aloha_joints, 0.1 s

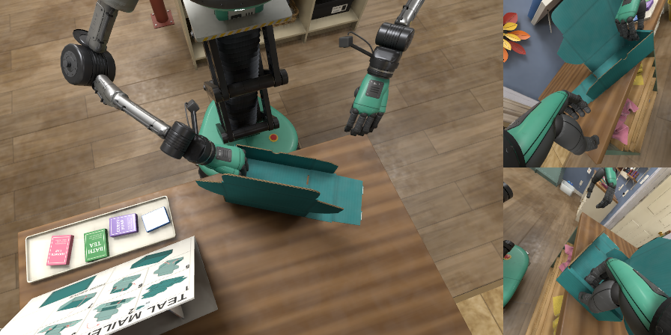R joints 18 45 -27 111 70 -70 -40, 406 -151 856, -1 0 -100, 31 95 -1, 4, tips 17 37 124, 20 57 126, 4 54 125, -12 52 121, -27 52 109. L joints 57 81 -77 130 55 -39 25, 394 198 908, 2 -2 -100, -82 58 -3, 46, tips 15 -16 124, 21 -77 125, 4 -78 125, -13 -78 121, -27 -80 109. Torso joints 304. Base. Camera 700 -198 1598, -35 12 -93, 32 95 1
[0.999, 1.412, -1.344, 2.277, 0.959, -0.689, 0.433, 0.48, 0.015, -0.016, 0.124, 0.021, -0.077, 0.125, 0.004, -0.078, 0.125, -0.013, -0.078, 0.121, -0.027, -0.080, 0.109, 0.306, 0.789, -0.473, 1.936, 1.222, -1.219, -0.700, 0.04, 0.017, 0.037, 0.124, 0.020, 0.057, 0.126, 0.004, 0.054, 0.125, -0.012, 0.052, 0.121, -0.027, 0.052, 0.109, 0.304, 0.000, 0.000, 0.000]

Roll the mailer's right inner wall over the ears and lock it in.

[0.999, 1.412, -1.344, 2.276, 0.960, -0.688, 0.432, 0.48, 0.015, -0.016, 0.125, 0.021, -0.077, 0.125, 0.004, -0.077, 0.125, -0.013, -0.079, 0.121, -0.028, -0.080, 0.109, 0.421, 0.725, -0.541, 1.825, 1.302, -1.314, -0.888, 0.00, 0.016, 0.057, 0.116, 0.020, 0.043, 0.120, 0.004, 0.050, 0.122, -0.012, 0.053, 0.121, -0.027, 0.051, 0.109, 0.304, 0.000, 0.000, 0.000]
